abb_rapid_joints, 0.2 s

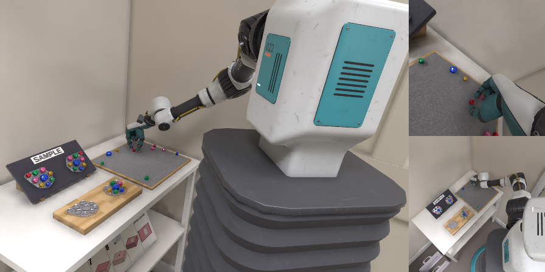R joints -28 57 72 32 -22 51, 259 -678 35, 0 0 -100, 76 -65 0, 11, tips 15 28 125, 15 65 125, 6 44 75, -10 40 66, -21 39 60. Torso joints 454. Base. Camera 316 467 591, -27 -88 -38, -96 23 15
MoveAbsJ [-28.2,57.4,71.9,32.0,-22.2,50.7], vmax, fine, tool0;
g_MoveTo 11.0;
Set_thumb [15.1,28.3,124.6];
Set_index [15.1,64.8,125.5];
Set_middle [5.9,43.7,74.7];
Set_ring [-9.9,40.3,66.1];
Set_little [-21.0,38.8,59.7];
Set_torso [453.6];
Set_base [0.0,0.0,0.0];

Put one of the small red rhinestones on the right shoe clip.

MoveAbsJ [-26.0,55.5,70.2,32.5,-22.5,47.6], vmax, fine, tool0;
g_MoveTo 11.1;
Set_thumb [15.2,28.3,124.6];
Set_index [15.2,66.1,125.6];
Set_middle [5.7,43.6,74.6];
Set_ring [-9.8,40.2,66.6];
Set_little [-21.5,38.8,60.2];
